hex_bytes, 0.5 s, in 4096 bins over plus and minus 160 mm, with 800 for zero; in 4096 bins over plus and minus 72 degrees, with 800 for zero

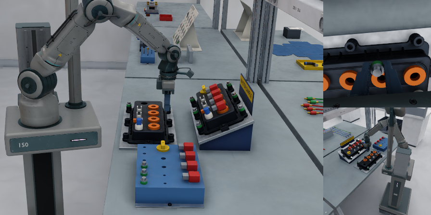R 42 657 1721, -1 100 0, 3 0 -100, 20. Base. Camera 780, 1 36 93, 100 -3 0

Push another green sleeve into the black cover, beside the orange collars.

8AC566945800800800EA3800800800
